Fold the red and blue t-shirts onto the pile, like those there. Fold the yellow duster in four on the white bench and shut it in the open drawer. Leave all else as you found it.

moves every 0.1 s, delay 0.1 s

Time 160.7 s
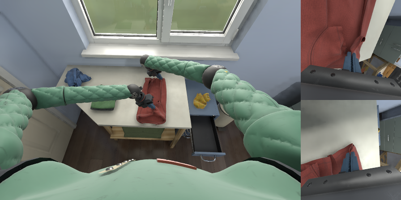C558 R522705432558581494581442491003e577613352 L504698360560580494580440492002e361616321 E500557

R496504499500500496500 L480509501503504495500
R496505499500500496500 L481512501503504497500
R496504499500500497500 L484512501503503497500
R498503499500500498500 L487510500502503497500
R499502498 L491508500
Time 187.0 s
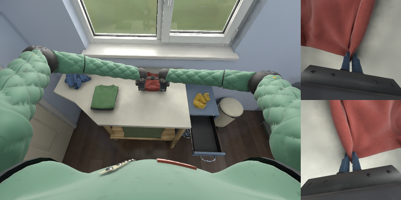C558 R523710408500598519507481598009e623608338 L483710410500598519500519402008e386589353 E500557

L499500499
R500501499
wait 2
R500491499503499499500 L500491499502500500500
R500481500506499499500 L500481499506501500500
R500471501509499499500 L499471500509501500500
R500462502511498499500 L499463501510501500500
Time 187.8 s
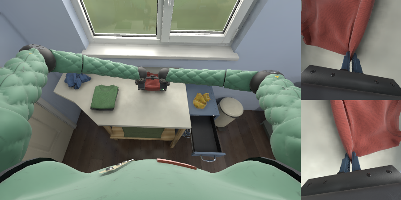C558 R523707408501597523506477597008e625606337 L483707410501597523499523403007e384587352 E500557

R500459504509498499500 L500460503508502500500e494480503
R500462506505499499500 L500462504505502500500
R500464510500500500500e498482510 L500464509500500501500
R500464512496500500500 L500464513496500501500
R500465514495500500500 L501465515495500500500
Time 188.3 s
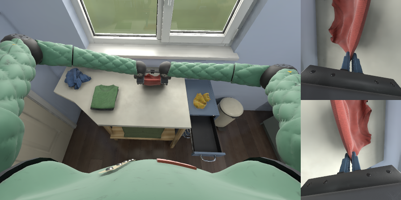C558 R523687412501594534503466594008e631598339 L483687413501594534497534406007e378575353 E500557

R500465514495500500500 L500465514495500500500
R499464513495500500500 L499464513495500500500
R496463511495500500500 L497463512494500500500e506482506
R491461511494500500500 L491461512494500500500e502480504
R486460512494500500500 L486461512494500500500
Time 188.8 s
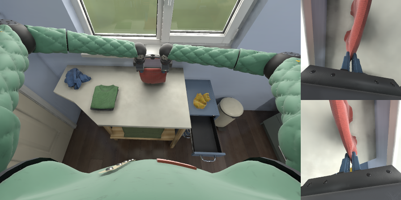C558 R522668419501597525503475597008e629588343 L483668421501597524497524403007e378564354 E500557

R481466511494500500500e475486519 L481466510494500500500
R478473509495500500500 L479473508495500500500
R477483504496500500500 L477483505496500501500
R477491501 L477491502
R477496499 L477495499
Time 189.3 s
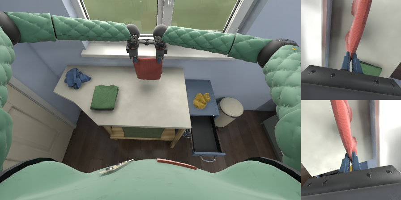C558 R512652425501599514503486599008e620580351 L473652426500599514497514401007e372555352 E500557

R476497499 L475496499e490501494
R473497499 L473496500500500500500e489501493
R472496500 L471497500e488503492
R469497500 L470498499e487503491
R469497500 L469497500e489502492
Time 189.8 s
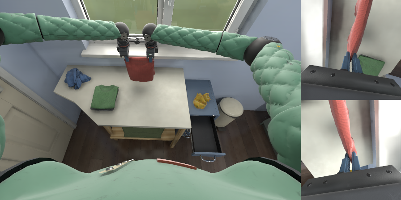C558 R498651425501599514503486599008e608581356 L458651427500599514497514401007e362554346 E500557

R468497500 L468497500e488503491
R466497500 L467497499e487504490
R465498499 L465498499e485504488
R463496500 L463496500e487503489
R461497500 L461497500e487503488
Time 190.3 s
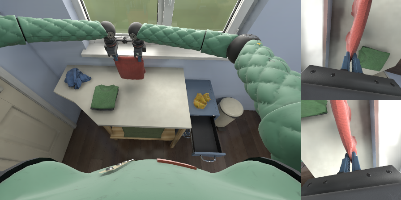C558 R478649426501599514503486599008e589582362 L438649427501599514497514401007e350552335 E500557

R460498500 L459498500e487503488
R458499500 L458499500e486504486
R457498501 L457497500e487504487
R455496501 L455497500e487502486
R455499499 L454499500e489505488
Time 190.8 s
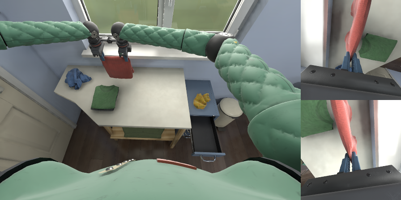C558 R454650427501599514503486599008e566583365 L415650428500599514497514401007e339552324 E500557

R457496500 L457497501e490503488
R461498500 L461498500e492505490
R468498500 L468497500e496504495
R477499499 L477498499e500504500
R489497500 L489497500
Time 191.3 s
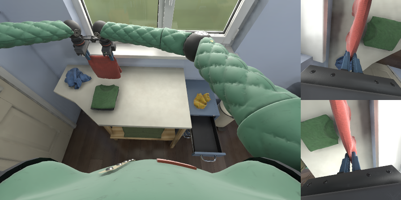C558 R434650427501599514503486599008e549582365 L395650429501599513497513401007e334551317 E500557

L497497499
hold
hold
L501498499
hold
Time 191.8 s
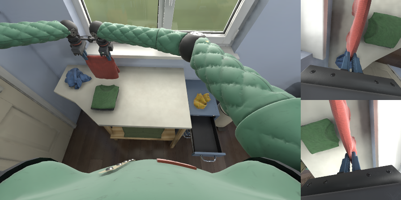C558 R431650428501599514503486599008e545582364 L391650429500599513497513401007e332551316 E500557

R501498498
hold
R502498498
L502497499
hold
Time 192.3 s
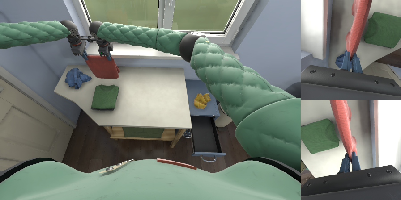C558 R431650427501599514503486599008e546582364 L391650429500599513497513401007e333552316 E500557

hold
hold
hold
L501498498
hold
R503500496501500500500 L503500496501500500500
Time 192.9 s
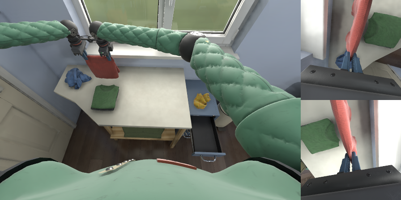C558 R431650427501599514503486599008e546582364 L391650429500599513497513401007e333551316 E500557

R506503491502500500500 L506503491503500500500
R508506485504500500500 L508507484505500500500
R508509480506500500500 L508510479507500500500
R505510476508500500500 L506511476508500499500
R502511474510500500500e504508498 L503511474510501499500
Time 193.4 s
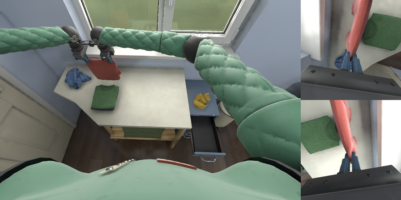C558 R433653422501598520503480598008e551584364 L394653423500598521497521402007e329553311 E500557

R500512474510500500500e500508498 L501511474510501500500
R501513475509500499500e497507498 L500512474509500500500
R501514476509500499500 L500514476509500499500
R501514476509500500500 L501515476509500499500
R501515477508500500500 L502515476508500500500
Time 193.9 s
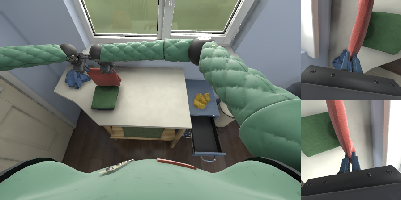C558 R434662408502592540503460592008e556588364 L394662409502592539497539408007e320558296 E500557

R501516476508500500500 L501516476508500500500e495509488
R500516477508500500500 L501516477508500500500
R500517477508500499500 L500517477508500500500
R500517477508500499500 L501517478508500499500
R501517477508500500500 L500517477508500499500
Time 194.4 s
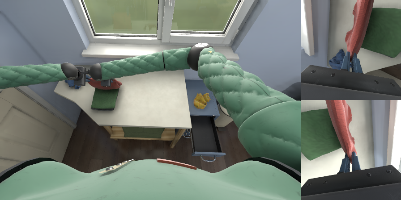C558 R433671397502586552503448586008e555593363 L394670398502586551497551414007e317562289 E500557

R501517478508500500500 L501517478508500500500
R501518478508500500500e488513494 L501518478508500500500
R501517479508500500500e487512494 L501517479508500500500
R501518479508500500500e487514493 L500518478508500500500
R500519478508500499500 L500519478508500500500
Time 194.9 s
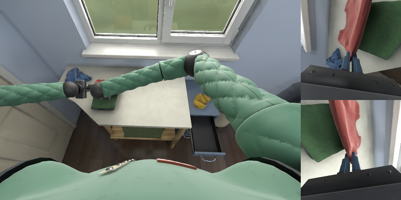C558 R433682384502576565503435576008e551602359 L394682385502576565498565424007e314571279 E500557

R500517479508500499500 L501518479509500500500
R501518480508500500500 L501517479509500500500
R501519480508500500500 L501518479508500499500
R501517480509500500500 L501518480508500499500
R501516481508500500500e484514491 L501516482508500500500e503514498
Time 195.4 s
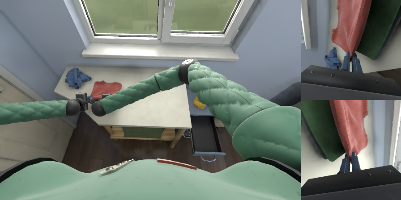C558 R433692374502566575502425566008e547609356 L394692375503566575498575434007e314577274 E500557

R501514485506500500500e485511492 L500513485507500500500
R500510488505500500500 L500510489506500500500
R501506492 L501507492
R502501496502500500500
R502500498 L502500498500500500500
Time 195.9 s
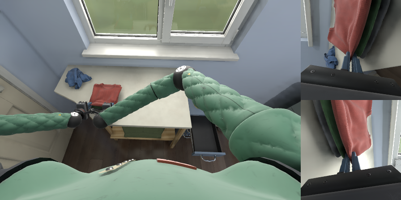C558 R433699368503558582502418558008e542614352 L394699369503557582498582443007e315583272 E500557

hold
L501499499
hold
hold
R501498497 L501498497
R501497496500500500514 L500498495500500500505
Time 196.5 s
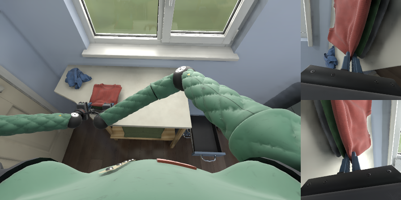C558 R433700367503557582502418557008e542614352 L394700369503557582498582443007e315583272 E500557

R501497496 L500497496
R501496497500500500513 L501496497500500501513
R501496499 L501494500
R501495502499500500512 L501495502500500500514
R501493503 L501493503
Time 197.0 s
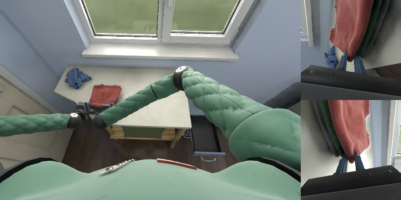C558 R433698367503557582502418557021e542614353 L394698368503557582498582443028e314582271 E500557

R501493502500500500514 L501495501500500500505
R501493499 L501493499
R501493494 L500493494
R500493485e493501499 L500493485
R500494477e491503497 L500494477
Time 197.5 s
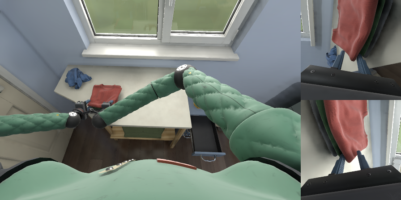C558 R433695365503558582502418558038e543613353 L393695367503557582498582443038e314580269 E500557

R500494475e491505496 L500494475
R500493478e494504496 L500493478499500500500
R502491485496500500500e501501499 L499492486495500500500
R507488492491501500500e510497503 L499488493491500501500
R514484496487501501500e522494507 L495483497488500501500
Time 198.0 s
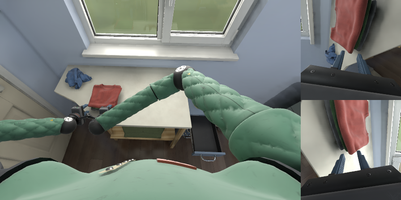C558 R434692356503561579502421561038e542614353 L393692357503562579498579438038e311576264 E500557

R521480497485500501500e530491509 L492479498486500501500
R525477497486500500500 L490477498486500500500
R525476497488500500500 L490476498487501500500
R521480497490500500500 L491479498490501500500
R517484498492500500500 L494483498493500500500
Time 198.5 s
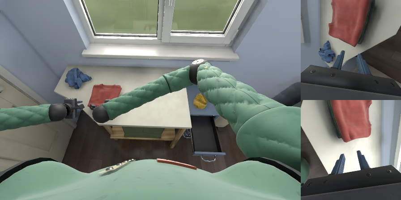C558 R445680354502579561503439579038e559609357 L387681356502579561497561421038e307564257 E500557

R509491499 L496491499
hold
R501499499
hold
hold
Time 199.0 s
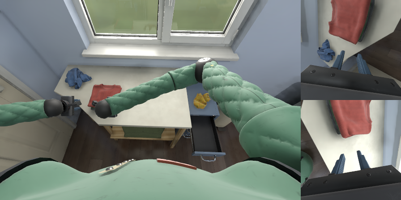C558 R448678354503582557503443582038e565607358 L386678356502582558497558418038e307561255 E500557

hold
L502498499
R502499499
hold
hold
hold
